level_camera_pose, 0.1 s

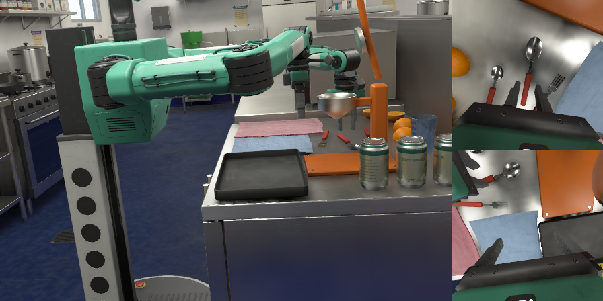R 199 270 1392, 0 100 0, -8 0 -100, 110. L 357 351 1474, 0 100 -1, -100 0 -5, 32. Base. Camera 408, -2 26 96, 100 8 0
R550568598500600500492500400110 L589588618500600499400500495032 B500500500

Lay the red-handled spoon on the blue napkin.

L590594619500600499400500495032
